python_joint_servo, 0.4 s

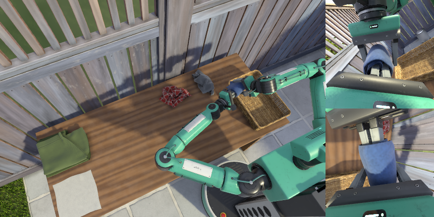R joints 103 30 -79 119 72 -87 -18, 550 -26 1180, 58 19 -79, 76 24 61, 73. L joints 90 50 -90 124 -154 1 -174, 529 -3 1200, 29 -96 0, -52 -16 -84, 4. Torso joints 637. Base. Camera 119 675 2326, 39 -19 -90, -43 -90 1
right.servo_j([1.799, 0.518, -1.384, 2.077, 1.264, -1.526, -0.314])
right.gripper.move(0.073)
left.servo_j([1.577, 0.879, -1.565, 2.165, -2.680, 0.010, -3.028])
left.gripper.move(0.004)
torso.move(0.637)
base.move(0.000, 0.000, 0.000)

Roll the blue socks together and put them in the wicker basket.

right.servo_j([1.797, 0.518, -1.383, 2.077, 1.262, -1.523, -0.312])
right.gripper.move(0.069)
left.servo_j([1.577, 0.879, -1.564, 2.165, -2.681, 0.010, -3.030])
left.gripper.move(0.000)
